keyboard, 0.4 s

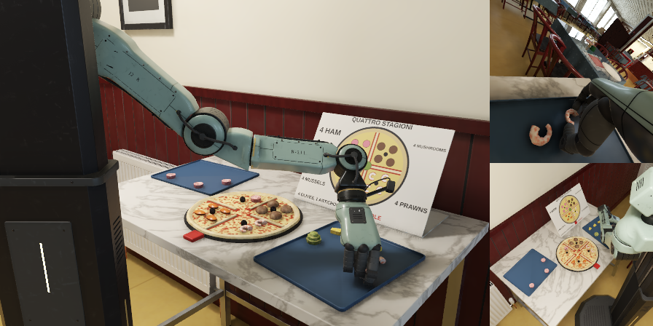R 254 528 845, 0 100 0, -5 0 -100, 18, tips 22 30 129, 23 82 130, 8 52 88, -13 48 78. Base. Camera 1390, 0 29 96, 100 1 0

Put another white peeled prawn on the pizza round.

> r6 x17 thumb 1 4 -1 index 1 -3 0 middle 0 0 -5 ring 0 0 -2
